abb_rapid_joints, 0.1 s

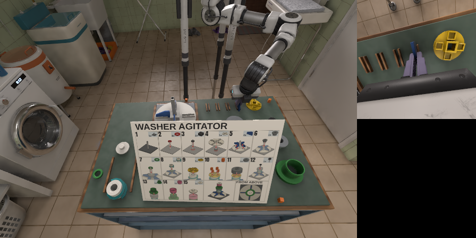R joints -64 88 95 106 83 96 137, 664 93 41, -26 0 -97, 0 100 0, 5. Torso joints 680. Base. Camera 1216 -167 627, -62 -5 -78, 0 100 -7
MoveAbsJ [-63.7,88.4,95.3,105.6,83.1,96.5,137.5], vmax, fine, tool0;
g_MoveTo 4.9;
Set_torso [680.3];
Set_base [0.0,0.0,0.0];

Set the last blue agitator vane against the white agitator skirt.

MoveAbsJ [-63.8,88.9,94.7,105.7,82.5,96.9,137.4], vmax, fine, tool0;
g_MoveTo 0.0;
